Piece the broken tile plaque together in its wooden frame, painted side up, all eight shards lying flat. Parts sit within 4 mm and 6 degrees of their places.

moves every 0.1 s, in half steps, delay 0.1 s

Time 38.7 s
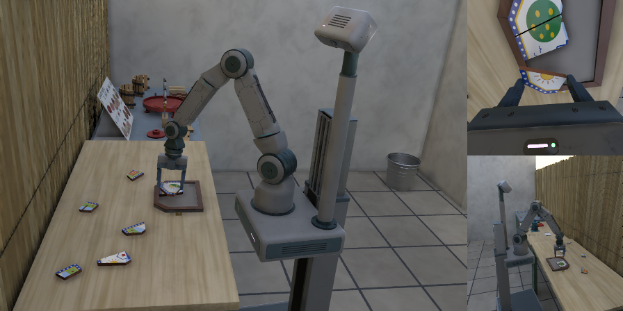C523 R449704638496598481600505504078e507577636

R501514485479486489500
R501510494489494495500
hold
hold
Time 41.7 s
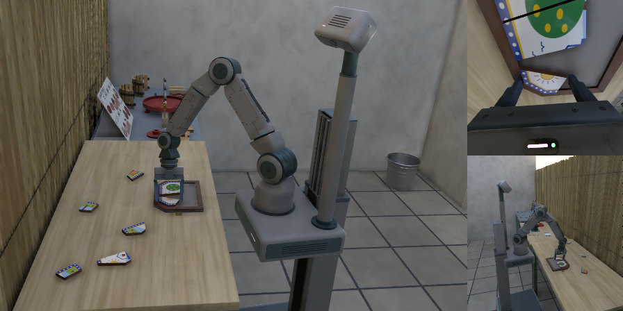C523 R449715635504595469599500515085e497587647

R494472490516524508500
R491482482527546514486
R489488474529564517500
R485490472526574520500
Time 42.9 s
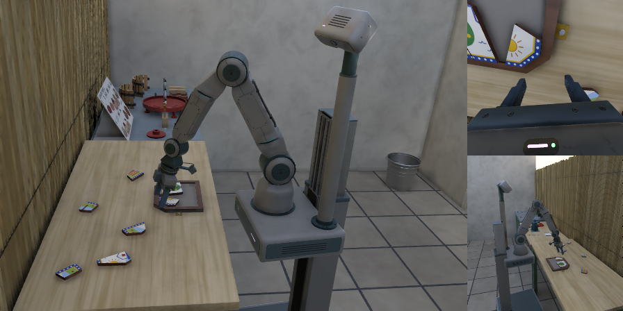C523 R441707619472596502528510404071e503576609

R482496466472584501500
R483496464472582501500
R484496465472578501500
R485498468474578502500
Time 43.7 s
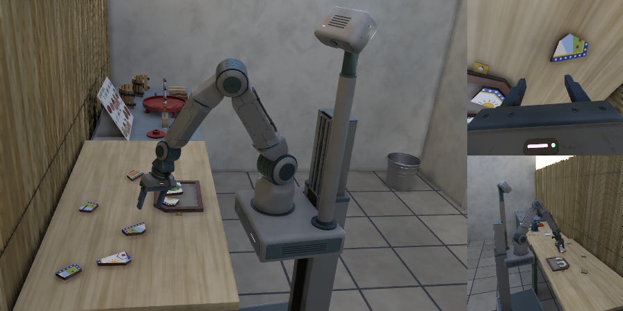C523 R434706604470595498423474442071e502579591

R484500465472578497500
R487500464470580498500
R486500466467580494500
R486500466466580492500e494518459
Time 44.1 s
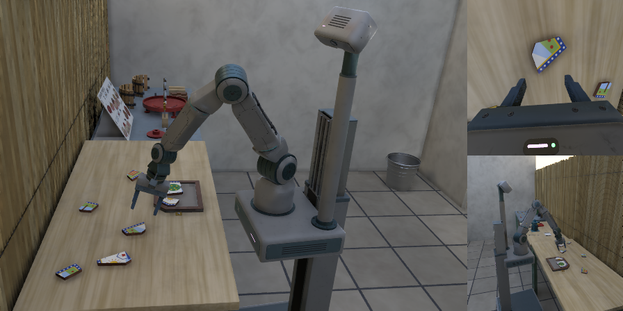C523 R431706597470595495405469500071e502582583

R485502463463578490500e491520466
R487504464463574488500
R488504471466564487500
R490506475471554487500
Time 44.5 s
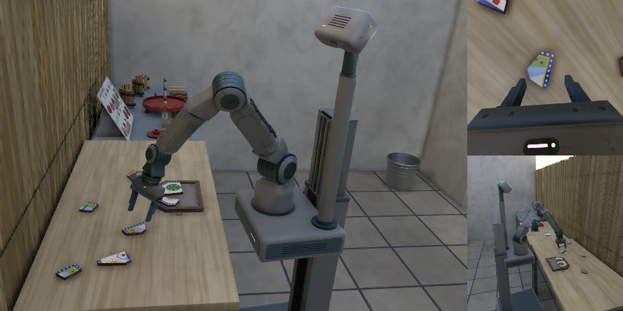C523 R428706589473595486419485556071e500586576

R493508483476540490500
R495508488486526493500
R498506495493512496500
hold
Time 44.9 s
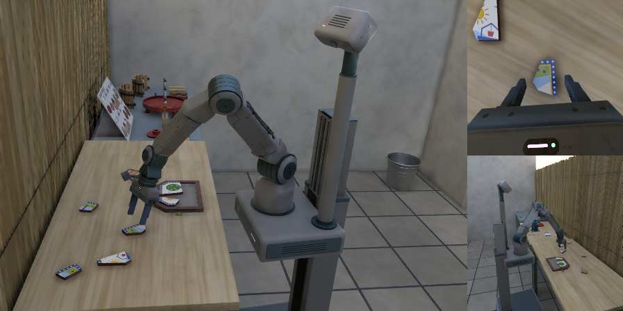C523 R427708586475595479436499576071e498588575

hold
hold
R500514500
R500528500
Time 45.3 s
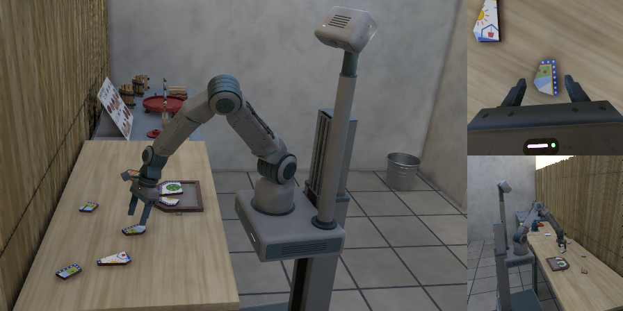C523 R427708586475594479436500577071e497589575

R500536500
R501534498501500503500
R502528501
R500520500
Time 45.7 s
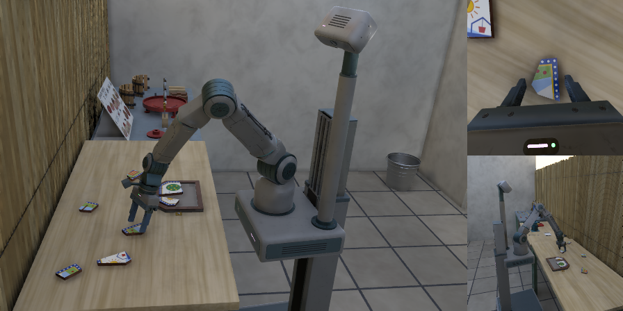C523 R427716585474594479436499577071e493592574

hold
R500502500500500500469
hold
hold
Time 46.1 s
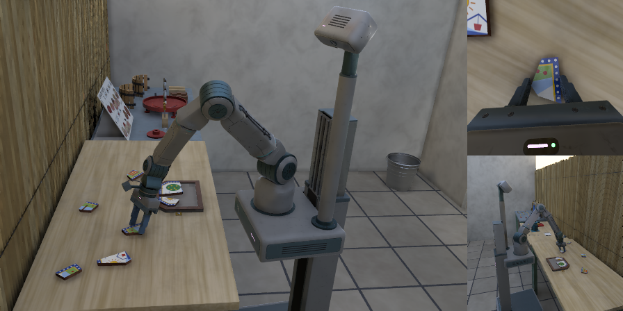C523 R427717586474594479436499577053e492593574

hold
hold
R500500500
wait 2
R502484501500498500500
R502470505504494500500
R510462521518478505500
R517462538529462508500e539474495
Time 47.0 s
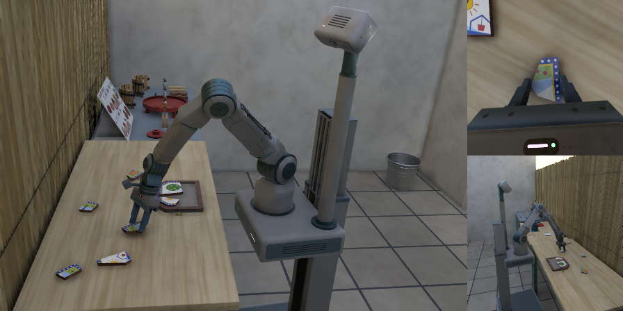C523 R427714586474594480434498575053e494591575

R524466553537446512500
R529474562539436511500
R532480564536428509500
R535482563531426505500
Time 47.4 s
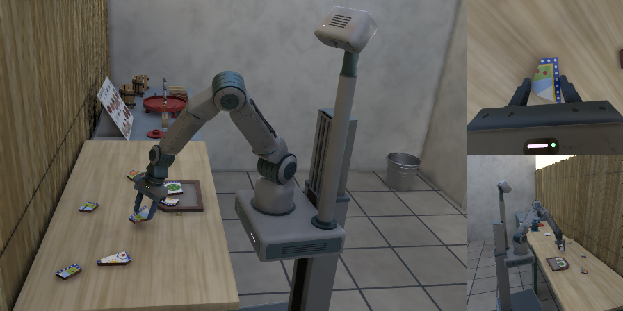C523 R432708596471596493413477544053e501585577

R538486562530424499500
R539488560530422498500
R540492557529422497500
R543492556526422498500
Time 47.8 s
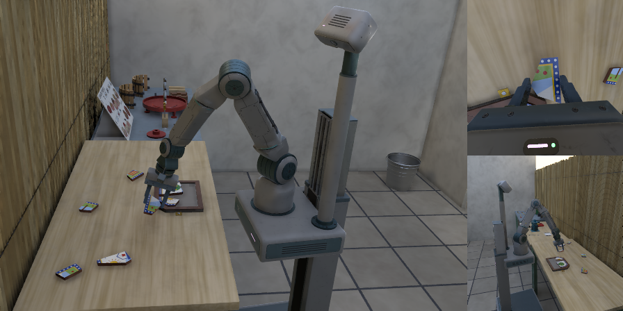C523 R439704609472596499405472486053e505578588

R545496552525422495500
R546498551524424492500
R546500546522424491500
R547502544521424490500
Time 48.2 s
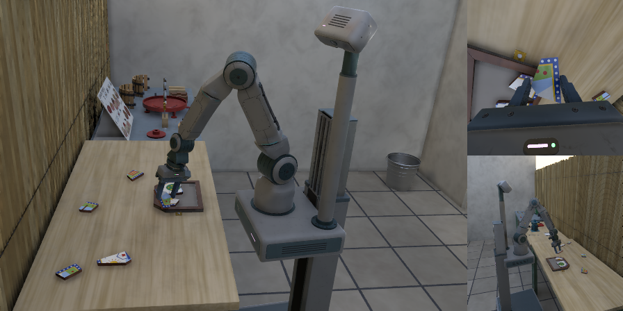C523 R449703620475597502428482433053e509574599

R547504540516426481500
R544506536514428469500e482508495
R541510530508434454500e457522478
R538514526503442445500e437536474
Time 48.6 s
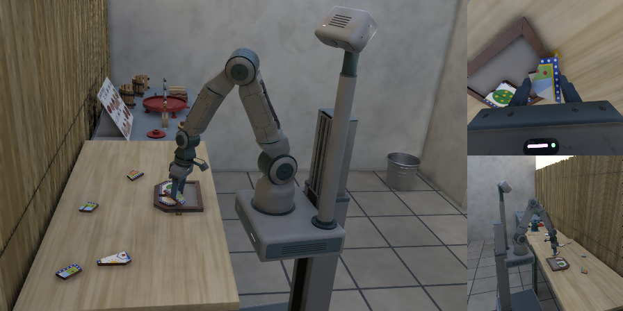C523 R458704629487599503472499404053e509573603

R531516523499454445500e428544479
R523518516498466452500
R513518509498478465500
R507518504498488479500
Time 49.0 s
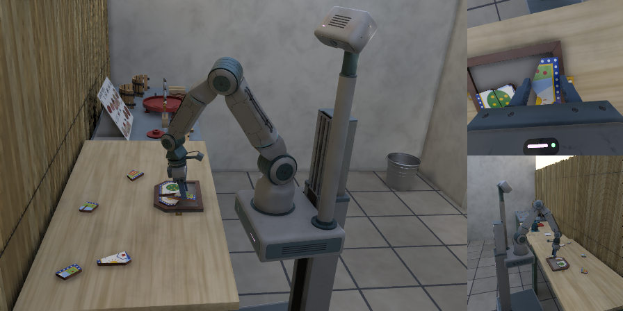C523 R465707634523597504508502400053e496581599

R504510502
R502504501
R500500500500500500500
hold
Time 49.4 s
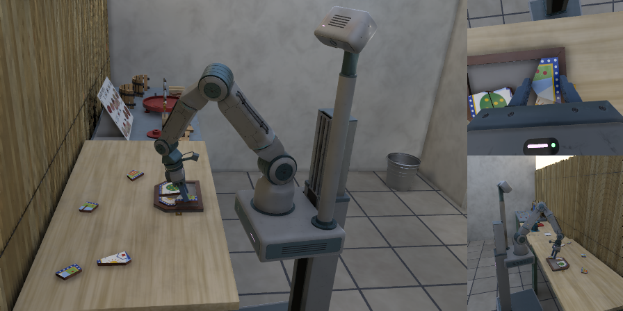C523 R466710634532594505514500401053e490585598

hold
hold
R504500502
R505504503
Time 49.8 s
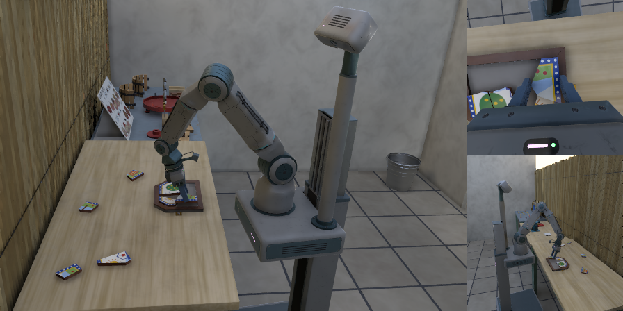C523 R466710634533594505514500401053e490585598

R505504503
R502506501501500498500
R500506500
R500510500
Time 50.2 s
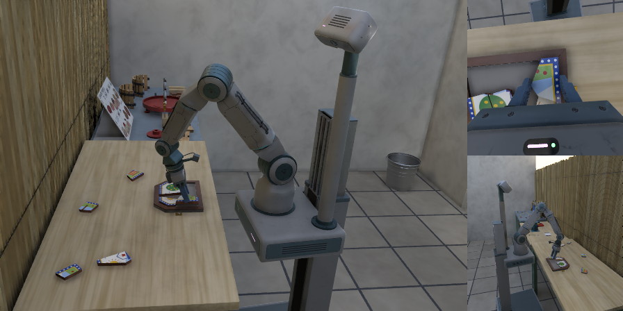C523 R467711635533594505514501401053e490586598

R498508499
R497506501
R496506500
R498506499
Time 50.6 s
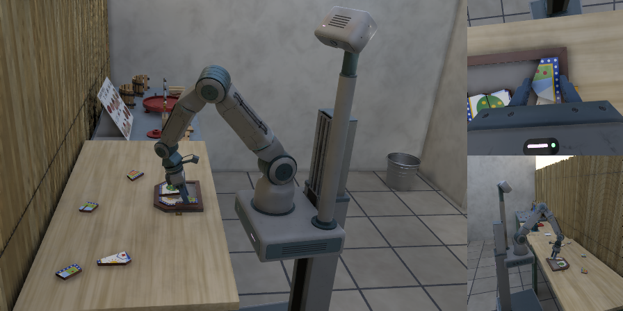C523 R466713635533594505514501401053e488587598

R500508500
R502508501
hold
R500502500
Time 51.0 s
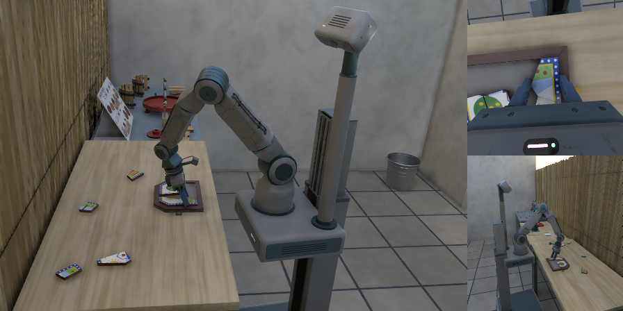C523 R466714635533594505514501401053e487588598

hold
R500500500500500500510
R500500500500500500507
hold
hold
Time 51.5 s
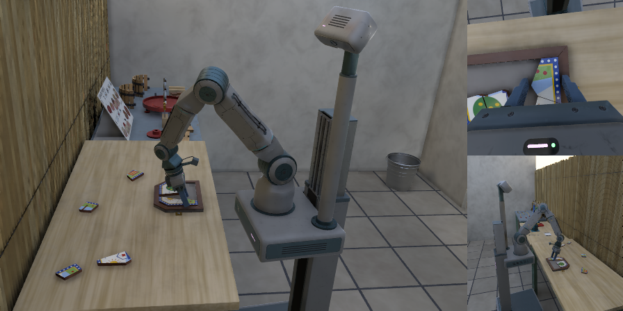C523 R466715635533594505514501401060e487588598

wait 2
R500484500501500503500
R496472498501502507540
R485472490501506525540
R466482478500512547539
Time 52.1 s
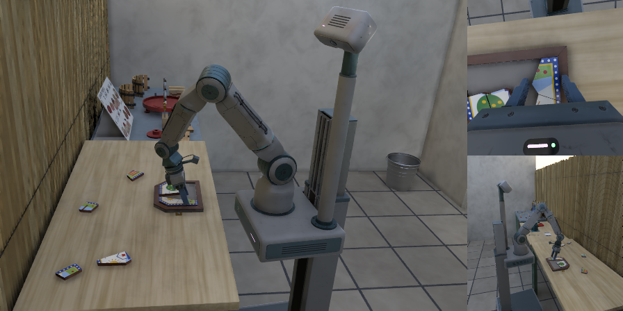C523 R466712634531595505513501401071e490586598

R448486462498522564500
R433486450497530568500
R419486434493536557500
R410488418490542542500
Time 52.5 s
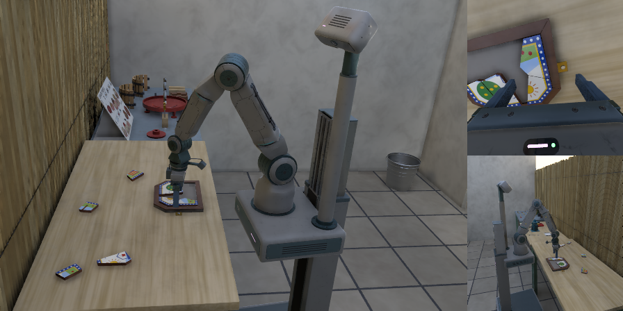C523 R456708627492600503498503400110e503576603

R412490405484542526500
R417492399479540514500
R425494392478538507500
R430496387479538505500
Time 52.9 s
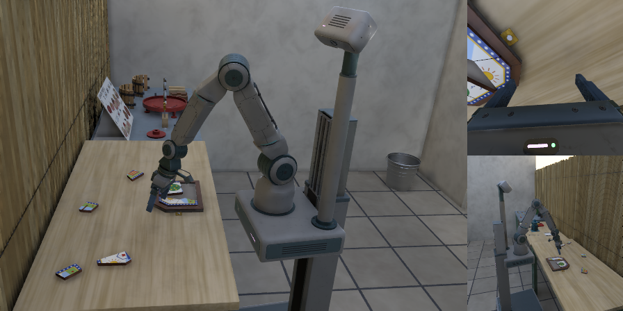C523 R438706609471596499469490406110e503577598

R440498381478536504500e489528425
R449498381479534502500e494530425
R456498381479534498500e498534420
R459500378481534493500e499542414
